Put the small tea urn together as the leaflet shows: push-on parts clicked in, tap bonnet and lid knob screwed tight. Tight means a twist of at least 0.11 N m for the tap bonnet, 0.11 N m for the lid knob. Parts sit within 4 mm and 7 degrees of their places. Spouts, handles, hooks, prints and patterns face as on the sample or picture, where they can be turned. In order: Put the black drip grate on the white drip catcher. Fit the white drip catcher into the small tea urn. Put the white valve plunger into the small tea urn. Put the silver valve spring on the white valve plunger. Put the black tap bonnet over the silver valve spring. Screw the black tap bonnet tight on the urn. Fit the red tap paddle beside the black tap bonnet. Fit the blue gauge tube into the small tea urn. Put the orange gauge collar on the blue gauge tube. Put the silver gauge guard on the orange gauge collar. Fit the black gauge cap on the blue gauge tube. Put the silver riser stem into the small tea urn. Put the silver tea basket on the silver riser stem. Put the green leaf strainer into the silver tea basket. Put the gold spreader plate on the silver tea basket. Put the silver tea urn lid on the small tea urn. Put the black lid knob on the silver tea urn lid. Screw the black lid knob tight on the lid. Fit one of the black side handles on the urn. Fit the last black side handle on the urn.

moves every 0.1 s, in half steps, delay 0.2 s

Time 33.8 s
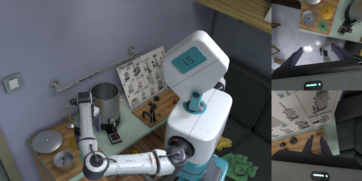C541 R570831646500600499596500529032e624738600 L451773475500600500550500586128e468723404

R498506500
hold
hold
hold
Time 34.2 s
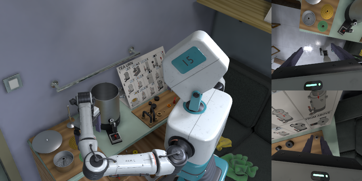C541 R570835648500600500596500529032e622740600 L451773475500600500550500586128e468723404

hold
hold
R500506500
R500514498
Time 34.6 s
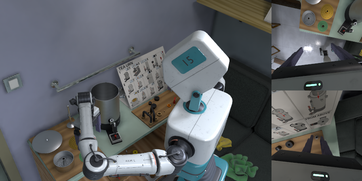C541 R570835647500600500596500529032e622740600 L451773475500600500550500586128e468723404

R498518498
R500516500
hold
hold
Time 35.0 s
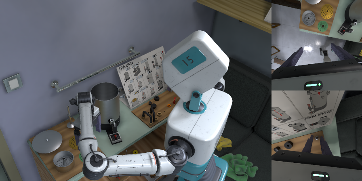C541 R570838647500600500596500529032e621741601 L451773475500600500550500586128e468723404

R498500500
R498500500500500500475
hold
hold
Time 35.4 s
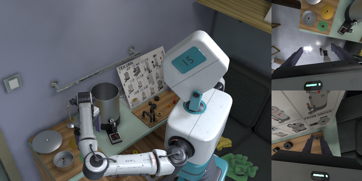C541 R570839647500600500596500529032e621741601 L451773475500600500550500586128e468723404

hold
hold
hold
hold
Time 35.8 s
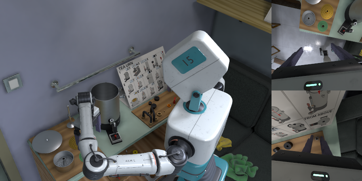C541 R570839647500600500596500529032e621741601 L451773475500600500550500586128e468723404

hold
hold
hold
hold
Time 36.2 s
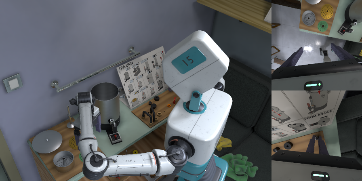C541 R570839647500600500596500529015e621741601 L451773475500600500550500586128e468723404

hold
hold
hold
R500484500
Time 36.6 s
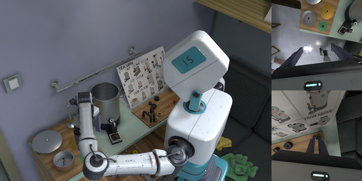C541 R570839647500600500596500529015e621741601 L451773475500600500550500586128e468723404

R496468496
R483452470
R467446442500498500500
R451448422
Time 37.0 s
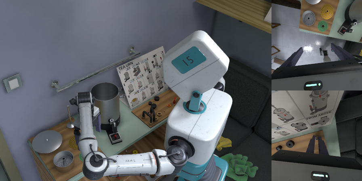C541 R569834646500600500596500529015e622740600 L451773475500600500550500586128e468723404

R444456411498498500500
R443464405
R441468402498498500500
R439472402
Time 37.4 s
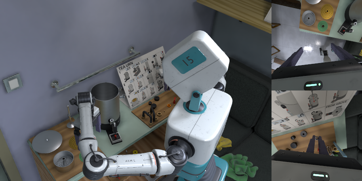C541 R559823629500600501595500530015e626738599 L451773475500600500550500586128e468723404

R437474402498498500500e460490511
R437474404e450488512
R435472404498498500500e441490507
R433474405e431490508
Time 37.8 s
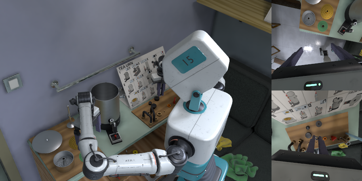C541 R545817607500600501595500531015e620736601 L451773475500600500550500586128e468722404

R430472409500498500500
R428472411
R424472412498498502500
R421474416498498502500
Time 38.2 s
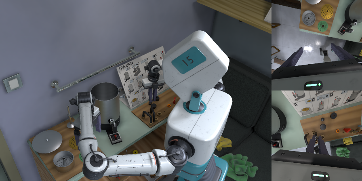C541 R530811587501600501595499533015e605734603 L451773475500600500550500586128e468723404

R421474418e398484478
R419474420500498500500e397480470
R417472420
R415474421500498502500
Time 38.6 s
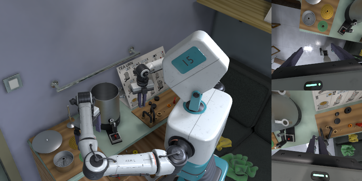C541 R513805568501600500594499533015e583731600 L451773475500600500550500586128e468723404

R412474425500498502500
R412478425500498502500
R412482423
R418494428500496502500
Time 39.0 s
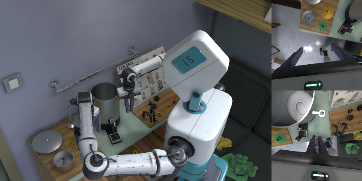C541 R494799551501600500594499535015e561728590 L451773475500600500550500586128e468722404

R427506437
R451518458
R476526481500498502500
R494518497
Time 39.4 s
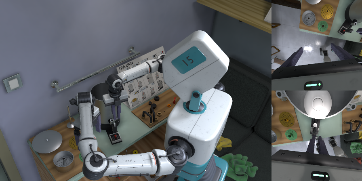C541 R477799536501600500593499537015e544729574 L451773475500600500550500586128e468722404

R500506502
hold
hold
hold
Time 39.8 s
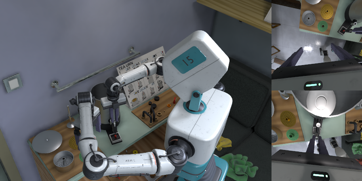C541 R476802535500600500593500537015e541731571 L451773475500600500550500586128e468722404

hold
hold
R500506502
R500512502
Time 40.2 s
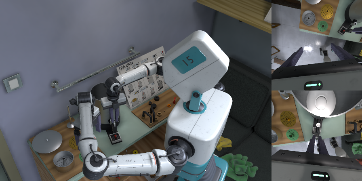C541 R476802535500600500593500537015e541731571 L451773475500600500550500586128e468723404

R500514500
R500510500
R500510500
R500510500
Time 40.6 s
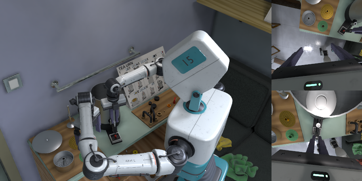C541 R476804535500600500593500537015e541732571 L451773475500600500550500586128e468723404

hold
hold
R500500500
hold
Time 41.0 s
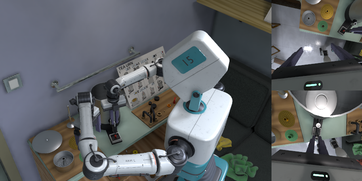C541 R476806535500600500593500537015e541733571 L451773475500600500550500586128e468723404

R500502500
R500514500
R500526500
R500528500
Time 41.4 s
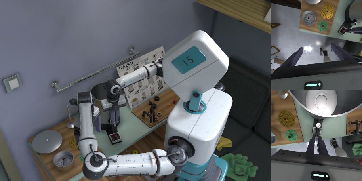C541 R476806535500600500593500537015e541733571 L451773475500600500550500586128e468723404

R500522500500500500511
R500512500
hold
hold
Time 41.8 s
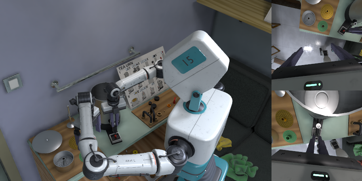C541 R476811535500600500593499537015e541735571 L451773475500600500550500586128e468723404

hold
hold
hold
hold
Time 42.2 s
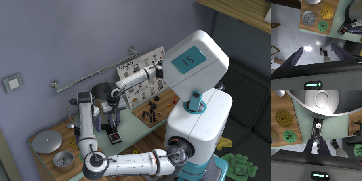C541 R476812535500600500593500537026e541736571 L451773475500600500550500586128e468723404

R500482500
R500462502
R503436506
R512420516e514452514
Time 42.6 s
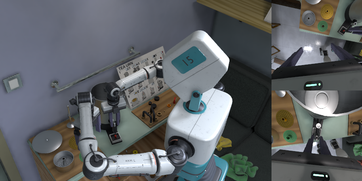C541 R476809535500600500593500537026e541735571 L451773475500600500550500586128e468723404

R530438540
R547474562
R563508580
R570526591500500500526
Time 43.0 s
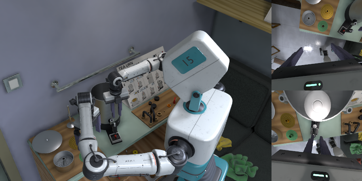C541 R480796541500600501593500537026e545727575 L451773475500600500550500586128e468723404

R571536595
R571536595
R572536593
R572536593
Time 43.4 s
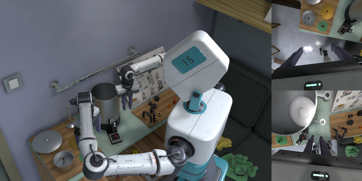C541 R495801561499600500593501537030e562729590 L451773475500600500550500586128e468723404

R572536593
R571536595500498498500e586512526
R571536595e581506518
R572534593
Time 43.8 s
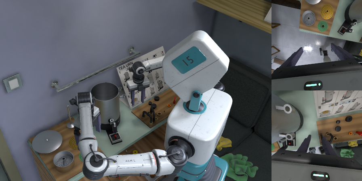C541 R511809582500600500593500538052e581733599 L451773475500600500550500586128e468723404

R572534593
R571534595
R571536595
R570538591
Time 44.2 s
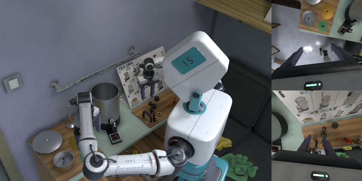C541 R527817602500600500592500538052e599736603 L451773475500600500550500586128e468723404

R561550580
R547562564
R526556537
R511542513e496506500
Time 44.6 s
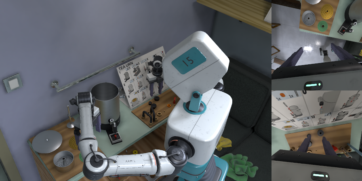C541 R541827621500600500592500538052e611739602 L451773475500600500550500586128e468723404

R502522500e492498501
hold
hold
hold
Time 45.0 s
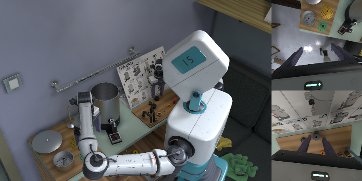C541 R544835624500600500592500538052e610741602 L451773475500600500550500586128e468722404

hold
hold
hold
R498512500
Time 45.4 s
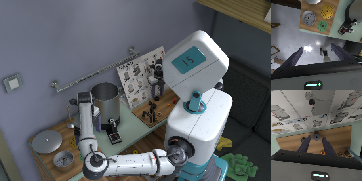C541 R543834624500600500592500538052e610740602 L451773475500600500550500586128e468723404

R498524502
R498528502
R500522500
R500512498
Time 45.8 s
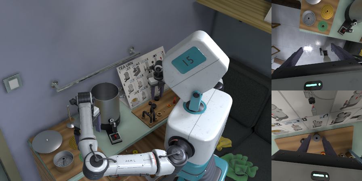C541 R543838624500600500592500538052e609741602 L451773475500600500550500586128e468723404

R500504500
hold
R500500500498500500472
hold
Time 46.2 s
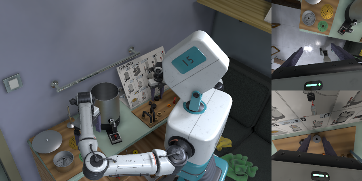C541 R543840624500600500592500538052e608742602 L451773475500600500550500586128e468723404

hold
hold
hold
hold
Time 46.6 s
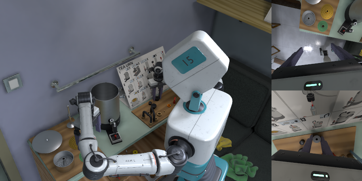C541 R543840624500600499592500538035e608742602 L451773475500600500550500586128e468723404

hold
hold
R498484500
R495466495
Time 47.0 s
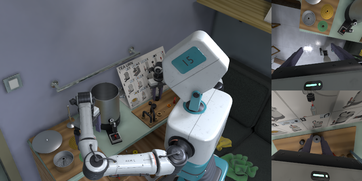C541 R543840624500600499592500538035e608742602 L451773475500600500550500586128e468723404

R477452471
R458444443
R442444425
R435448416500500500500
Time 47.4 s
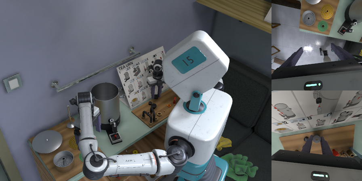C541 R540832620500600500592500538035e609741602 L451773475500600500550500586128e468723404

R434454410
R432458409e438482499
R432460409
R430462407
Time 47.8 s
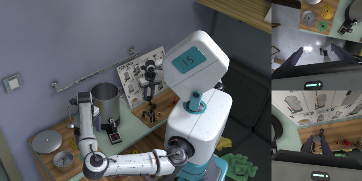C541 R526821601500600500592500538035e601738603 L451773475500600500550500586128e468723404

R430464407
R430464409
R430464409
R430464407
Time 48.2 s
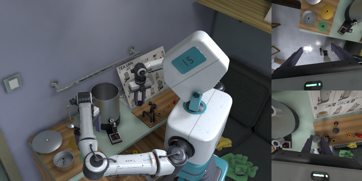C541 R510813581500600500592500538035e584735600 L451773475500600500550500586128e468723404

R430466407e416478458
R430468407
R428472407500502500500
R428476407
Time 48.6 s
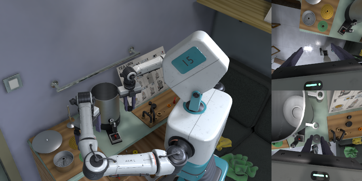C541 R495805561501600500592500538035e565731593 L451773475500600500550500586128e468723404

R432482409
R439492418
R460508445
R481520474
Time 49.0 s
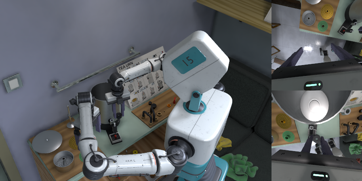C541 R480800540501600500593499537035e547729578 L451773475500600500550500586128e468723404

R493516493
hold
hold
hold
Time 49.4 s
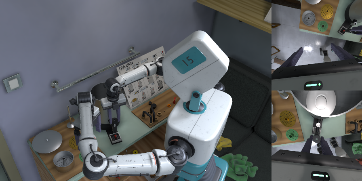C541 R476803535500600500593500537035e541731571 L451773475500600500550500586128e468723404

hold
hold
hold
R500506502
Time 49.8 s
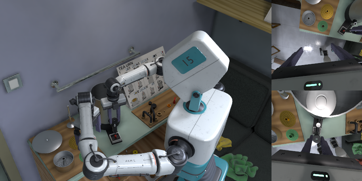C541 R476803535500600500593500537035e541731571 L451773475500600500550500586128e468723404

R500512502500500502500
R500514502
R500512500
R500522498
